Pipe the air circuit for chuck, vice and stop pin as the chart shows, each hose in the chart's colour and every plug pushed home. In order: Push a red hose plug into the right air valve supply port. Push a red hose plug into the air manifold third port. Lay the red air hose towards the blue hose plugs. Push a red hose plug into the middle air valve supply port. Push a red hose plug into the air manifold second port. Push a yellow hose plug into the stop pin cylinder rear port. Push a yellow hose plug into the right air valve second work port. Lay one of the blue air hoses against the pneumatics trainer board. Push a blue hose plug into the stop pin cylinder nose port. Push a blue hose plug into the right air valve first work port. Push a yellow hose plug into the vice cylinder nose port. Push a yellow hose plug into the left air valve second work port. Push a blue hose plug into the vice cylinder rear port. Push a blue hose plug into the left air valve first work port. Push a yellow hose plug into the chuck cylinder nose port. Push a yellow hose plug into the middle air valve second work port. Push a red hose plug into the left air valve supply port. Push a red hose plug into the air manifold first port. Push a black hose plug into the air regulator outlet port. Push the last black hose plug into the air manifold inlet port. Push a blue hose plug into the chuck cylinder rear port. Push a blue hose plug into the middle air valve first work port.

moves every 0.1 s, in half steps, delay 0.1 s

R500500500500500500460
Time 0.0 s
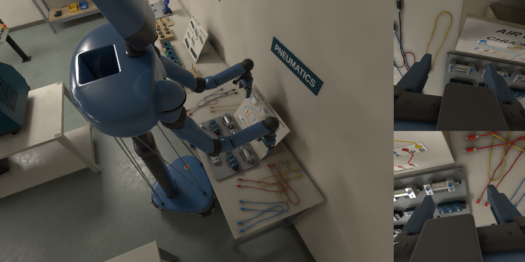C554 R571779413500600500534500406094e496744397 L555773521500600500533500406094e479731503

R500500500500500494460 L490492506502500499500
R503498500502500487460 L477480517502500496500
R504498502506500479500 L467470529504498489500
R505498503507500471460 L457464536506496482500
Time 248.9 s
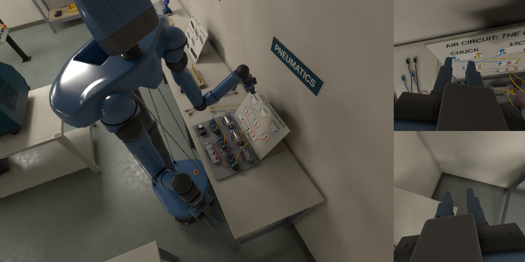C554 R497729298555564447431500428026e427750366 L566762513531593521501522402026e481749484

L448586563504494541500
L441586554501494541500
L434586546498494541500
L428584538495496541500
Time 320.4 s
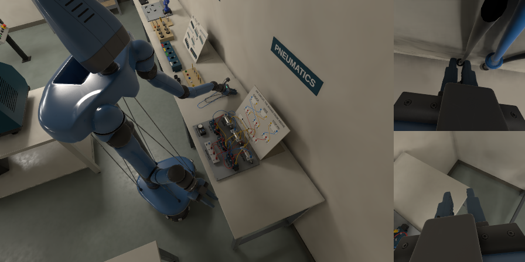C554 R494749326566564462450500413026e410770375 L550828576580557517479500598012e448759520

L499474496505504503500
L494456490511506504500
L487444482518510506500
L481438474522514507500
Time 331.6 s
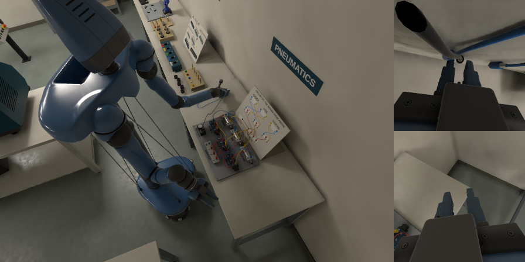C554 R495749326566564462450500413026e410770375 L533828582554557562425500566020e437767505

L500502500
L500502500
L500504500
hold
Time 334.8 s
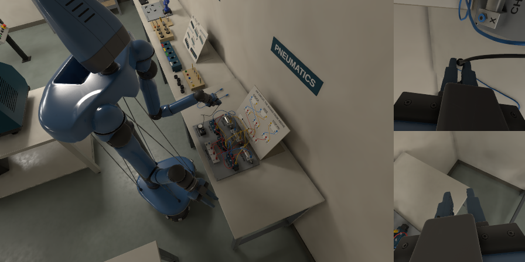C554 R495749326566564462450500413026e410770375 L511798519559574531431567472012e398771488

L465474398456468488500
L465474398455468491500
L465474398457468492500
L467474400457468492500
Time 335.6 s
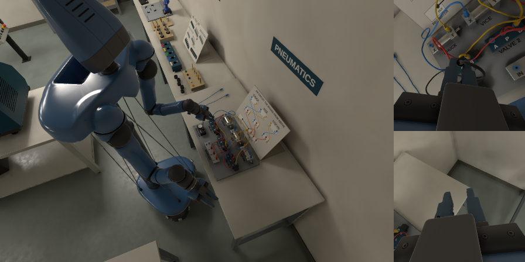C554 R495749326566564462450500413026e410770375 L496787474559580510469534411012e394770499

L470520410459470501500
L472546418462472501500
L479578439472478501500
L486598459483486502500
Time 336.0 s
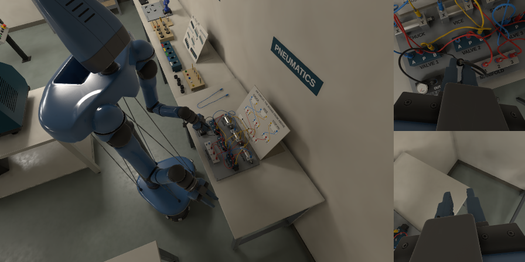C554 R495749326566565462450500413026e410770375 L489793455558582500490506401012e396769504

L493586480490492501500
L498558491
L500530497
hold
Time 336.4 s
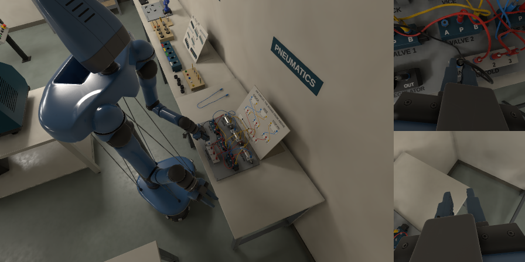C554 R495749326566564462450500413026e410770375 L488809451557582498496500400012e395769506

hold
hold
L499514498
L499528498
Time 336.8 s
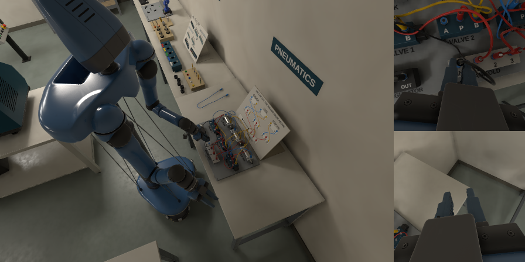C554 R495749326566564462450500413026e410770375 L488811451557582498496500400012e395769506

L499528498
L499522498
L500518500
L498516501
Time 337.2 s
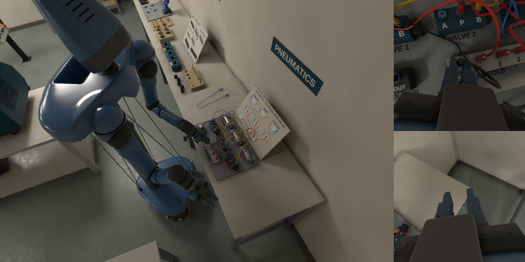C554 R495749326566564462450500413026e410770375 L488817451557582498496500400012e395769506

L498516501
L498522501
L498524501500500503500
L500528503
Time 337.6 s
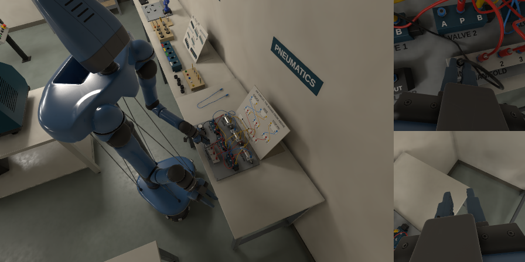C554 R494748326567564462450500413026e410770375 L488818451559581497496500400012e395769507

L500526503
hold
hold
L498510501501500507514
L498504501
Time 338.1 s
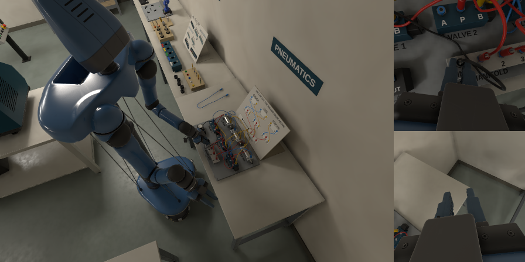C554 R494749326566564462450500413026e410770375 L488819451559581497496500400012e395769507

L498502501501500504500
hold
hold
hold
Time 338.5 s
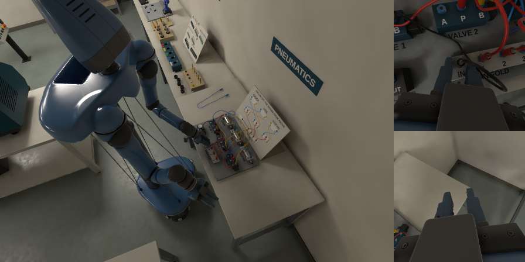C554 R495749326566565462450500413026e410770375 L488820451557582498496500400026e395769506

hold
hold
L493474501498498501500
L483444502496496501500
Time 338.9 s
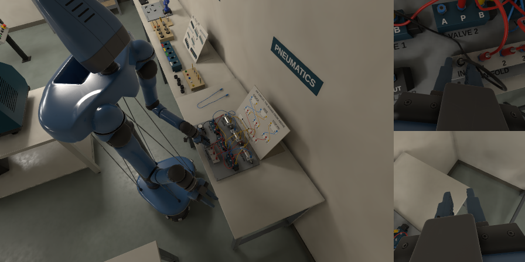C554 R495749326566564462450500413026e410770375 L487819451557582498496500400026e394769507

L477416504493490501500
L480398507490484501500
L490392513483474502500
L503398519477464501500
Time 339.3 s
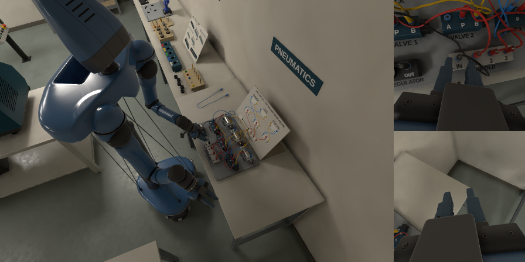C554 R495748326566564462450500413026e410770375 L483799452557582497506493400026e394768508

L518418521473458499500
L532440525470456499500
L538458528470456499500
L540470531470456499500
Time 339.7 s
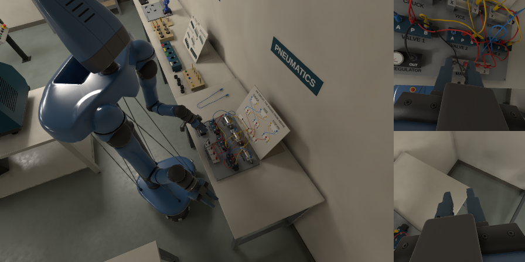C554 R495749326566564462450500413026e410770375 L488782457558582498536472411026e397770501

L541480533470454499500
L543486534470454499500
L543490537470456496500
L542492540470456496500
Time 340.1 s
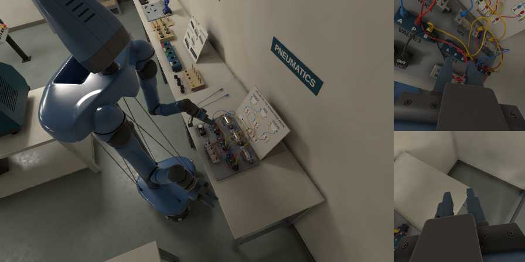C554 R495749326566564462450500413026e410770375 L497778465559581499563454437026e400771495

L538494544470456496500
L538494547472456495500
L536496551471456493500
L533498554471456493500
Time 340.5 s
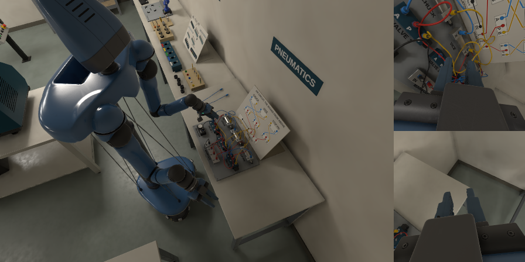C554 R495749326566564462450500413026e410770375 L506777475562579501576441474026e403772492

L531500555471456493500
L530502556471456493500
L528504560471456491500
L525504563471456491500
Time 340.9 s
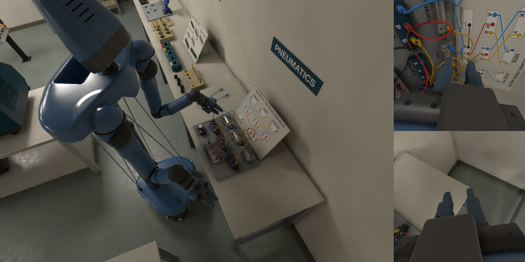C554 R495749326566564462450500413026e410770375 L513777488565576504575436515026e405772490

L523508564471456491500
L522510568472456489500
L520514570472458489500
L517518572471458488500
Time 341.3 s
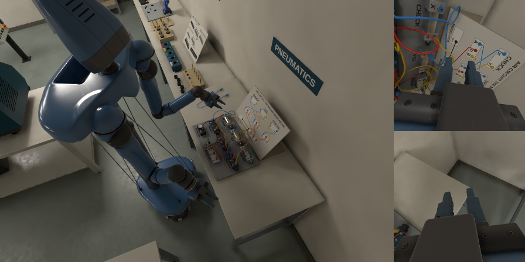C554 R495749326566564462450500413026e410770375 L518780503568573510558438553026e407772489

L516522574471456488500
L513526576473456487500
L511530580471458485500
L508536580471458485500
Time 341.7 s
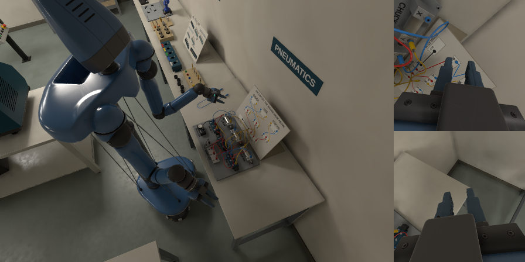C554 R495749326566564462450500413026e410770375 L521785520571569517530449581026e408772488

L505542583473456484500
L503546584474456482500
L502550588474458482500
L500556589474458482500
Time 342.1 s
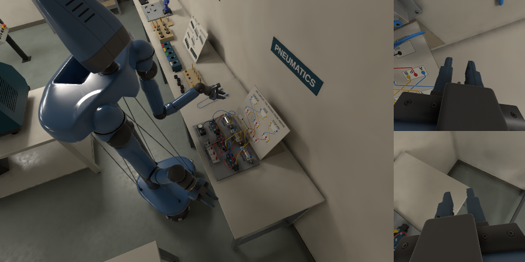C554 R495749326566564462450500413026e410770375 L522795539572564526495467594026e410772488

L502562591474458482500
L502568591475460480500
L503574587477464480500
L504576575481468484500
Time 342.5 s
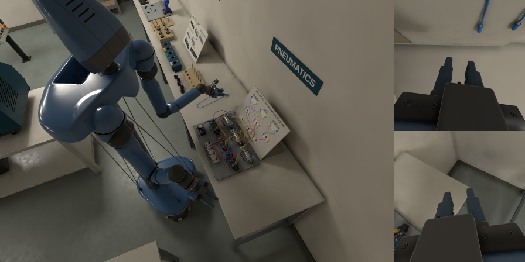C554 R495749326566564462450500413026e410770375 L522809559572560536462490592026e416772492

L506560550489480491500
L507538526496490495500
L503518510
hold
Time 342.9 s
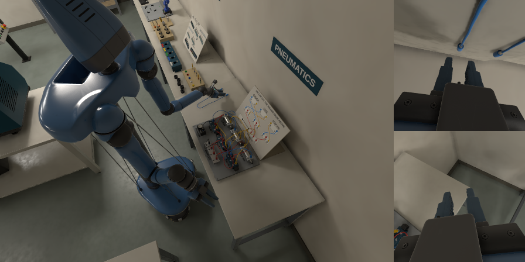C554 R495749326566564462450500413026e410770375 L524821570571558541449500586026e421772496

hold
hold
L519516507500502500496
L537530516
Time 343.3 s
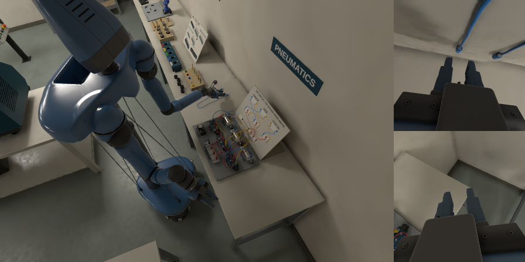C554 R495749326566564462450500413026e410770375 L524821570571558541449500586026e422771497

L536528517500502500500
L523524512
L511518507
L505512503
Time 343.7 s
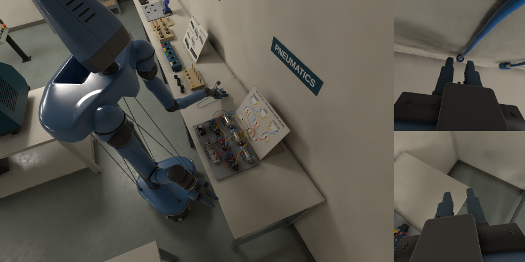C554 R495749326566565462450500413026e410770375 L531828573571558540450500587022e429770502

hold
hold
hold
hold
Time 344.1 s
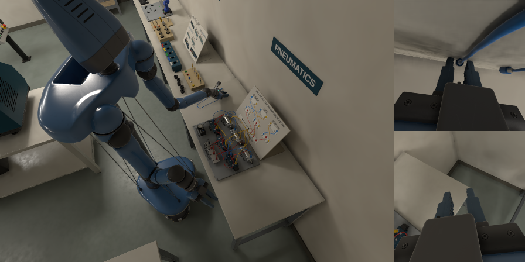C554 R494749326566564462450500413026e410770375 L531828573571557541450500587022e429770503

L501504502500500500478
hold
hold
hold
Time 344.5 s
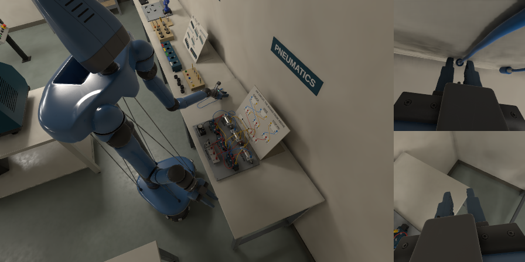C554 R494749326566564462450500413026e410770375 L531828573571557540451500587021e429770503

hold
hold
L500504500
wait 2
L500482497505506506500
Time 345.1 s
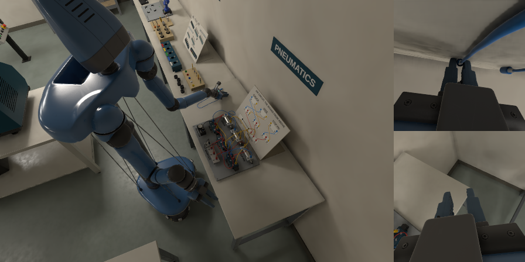C554 R495749326566564462450500413026e410770375 L531828573571557541451500587012e429770503

L499460493512514511500
L498450483521526516500
L495454473528534521500
L494464468531538524500
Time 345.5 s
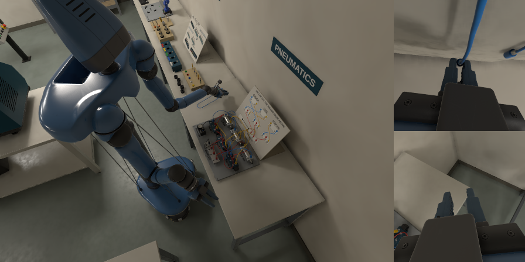C554 R495749326566564462450500413026e410770375 L531820570571560537465485592012e426771500

L494474468532540522500
L497482469531540521500
L495486467531538521500
L495486467532538522500
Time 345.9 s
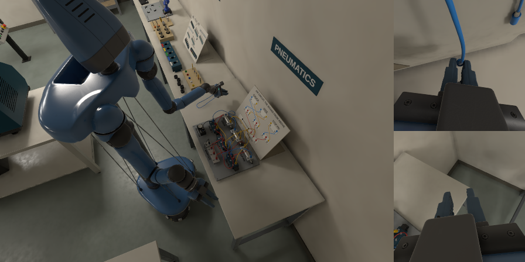C554 R495749326566564462450500413026e410770375 L530815563570564531498459591012e423771497

L494488466534540521500
L494488463533540520500
L493488461533540520500
L494488463533540520500
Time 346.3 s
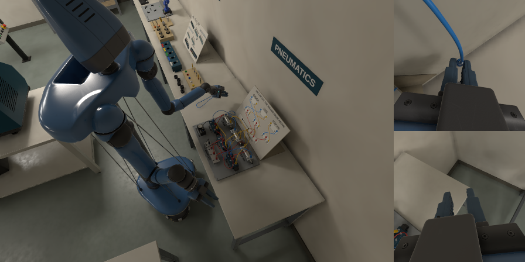C554 R495749326566564462450500413026e410770375 L529812555568568527532439573012e421772495

L494490463533540520500
L494490463533540520500
L494488463533540520500
L493488461533540520500
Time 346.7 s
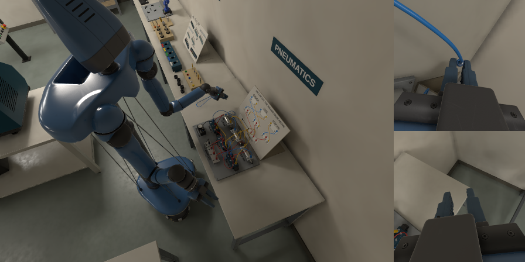C554 R495749326566564462450500413026e410770375 L527810546565572524560432541012e419772493

L493488458531540518500
L495488460531540518500
L495488460531540518500
L495488460531540518500
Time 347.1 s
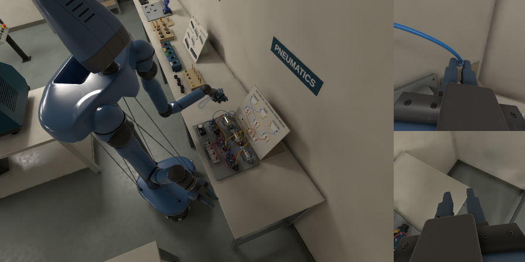C554 R495749326566564462450500413026e410770375 L526807537562575522577436503012e417772492

L493488461534542518500
L492488460531542518500
L493488458531540518500
L495488460531540518500
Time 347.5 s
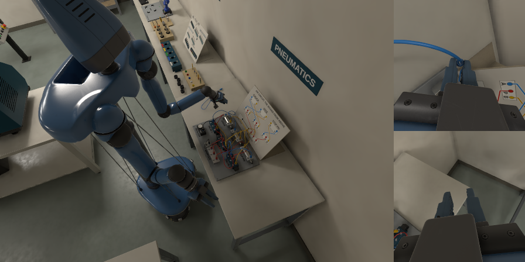C554 R495749326566564462450500413026e410770375 L524804528558578522579452463012e415772491

L495488460531542518500
L493490458531542518500
L493494458531540518500
L493500461531540518500
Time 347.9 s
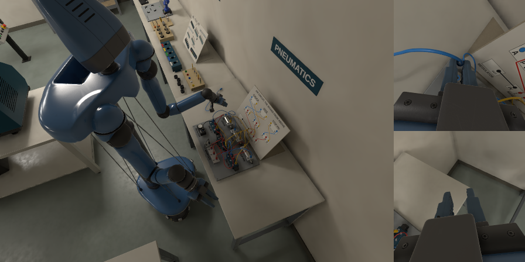C554 R495749326566564462450500413026e410770375 L523802519554581524567476430012e414772490

L494508463528540518500
L497520471520530514500
L497528484512518508500
L498520491
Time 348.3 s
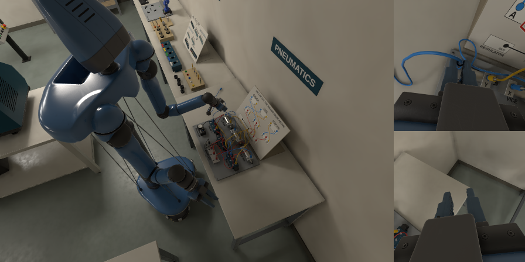C554 R495749326566564462450500413026e410770375 L522805512551582526548498412012e414772490

hold
L498500501500500500500
hold
L500498500
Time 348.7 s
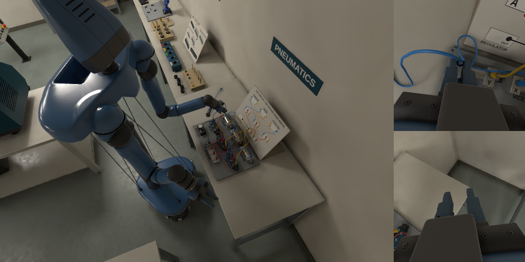C554 R495749326566564462450500413026e410770375 L522807511551582526546500411012e413772490

L500500500
L502514499
L500526497
L500526497
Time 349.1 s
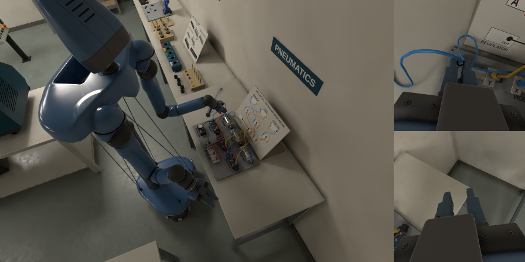C554 R495749326566564462450500413026e410770375 L522809511551582526546500411012e413772490

L502520499
L500518500
L500516500
L500518500
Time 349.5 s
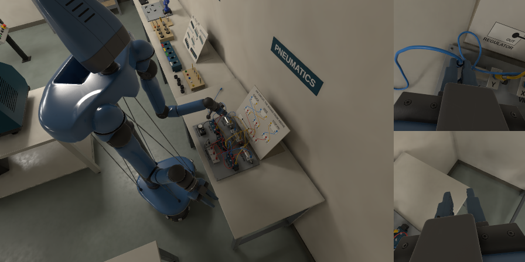C554 R495748326566564462450500413026e410770375 L522813511551582526546500411012e413772490

L500524500
L500528500
L498532501
hold
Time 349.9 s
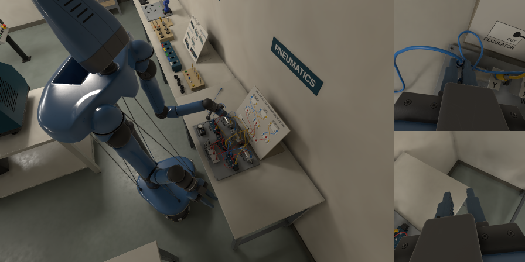C554 R494748326567564462450500413026e410770375 L522815511552581527546500411012e412772490

hold
hold
hold
L498512501498500507515
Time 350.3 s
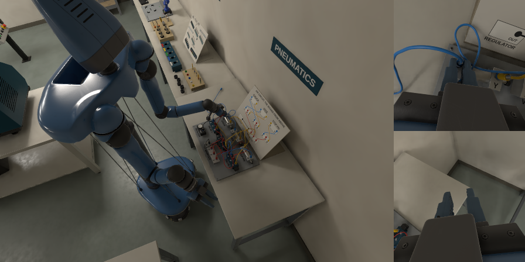C554 R494749326567564462450500413026e410770375 L522815511553580527546499411012e412772490

L498504501
L498502501
hold
L499498498
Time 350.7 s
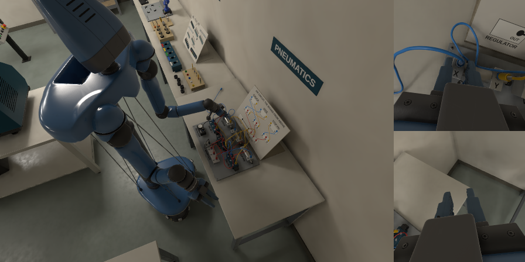C554 R495749326566565462450500413026e410770375 L522816511551582526546500411027e412772490

hold
hold
hold
hold
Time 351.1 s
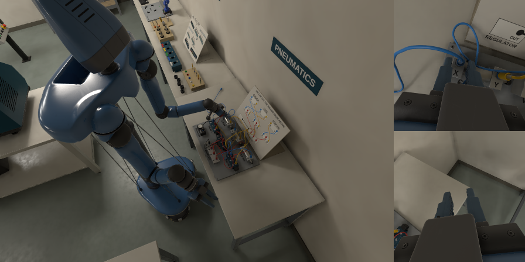C554 R495748326566564462450500413026e410770375 L522816511551582526546500411027e413772490

L492474497499498498500
L479442494495492497500
L469418498488482492500
L464406507480472489500
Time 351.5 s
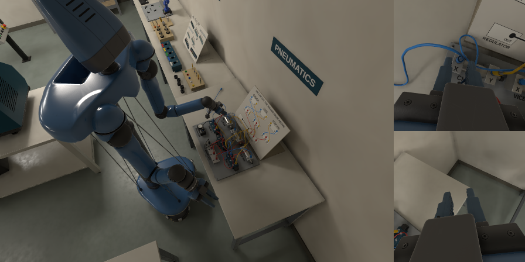C554 R495749326566564462450500413026e410770375 L518804510552582526552494415027e409772490

L470420520474464485500
L480442533470458484500
L490462540470456484500
L495476544470456484500
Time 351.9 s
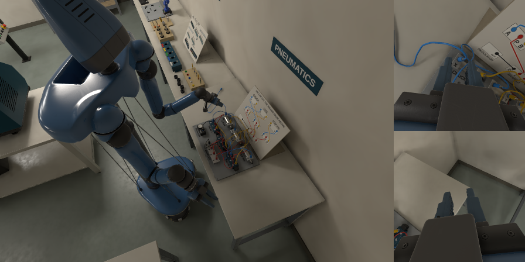C554 R495749326566564462450500413026e410770375 L513790516554581524573470438027e408772489

L497484542469458482500
L497488545469458482500
L496492548469456482500
L498494547470456481500
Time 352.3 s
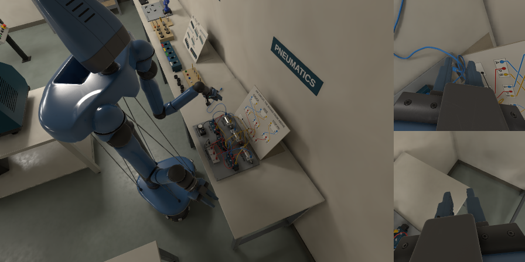C554 R495749326566564462450500413026e410770375 L512787526557579523582448475027e409772489

L499496548472458482500
L499498548470458484500
L499498548470458481500
L500498550470458481500
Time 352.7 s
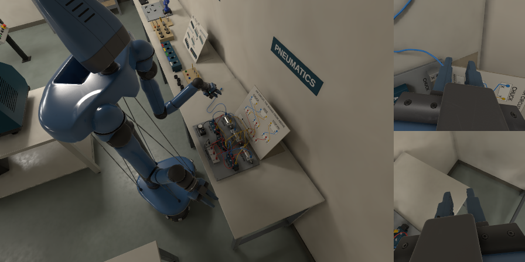C554 R495749326566564462450500413026e410770375 L512787537560576525575435515027e410772489

L498502549470458481500
L498504549470458481500
L498506549469458479500
L499508548470458478500
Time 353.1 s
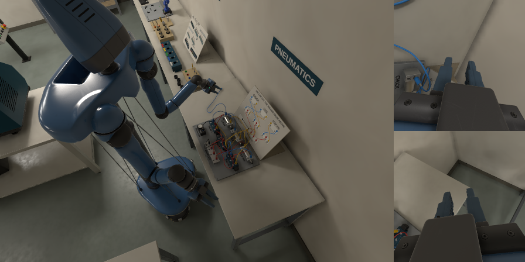C554 R495749326566564462450500413026e410770375 L512788548563572527553434553027e412772489

L499510548472458479500
L499514548472460479500
L500520550470460478500
L498524549470458478500
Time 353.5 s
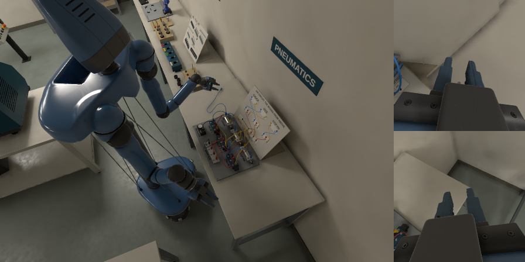C554 R495749326566564462450500413026e410770375 L512791559566568532521443579027e414772491

L498526549469458476500
L499530548471460475500
L498536547472460477500
L498542547472460477500
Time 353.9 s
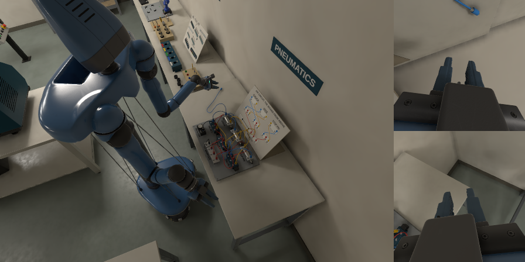C554 R495749326566564462450500413026e410770375 L511798570567564537485462591027e415772492

L501548547471460475500
L502556548472460474500
L506566550474462475500
L511572546476466475500
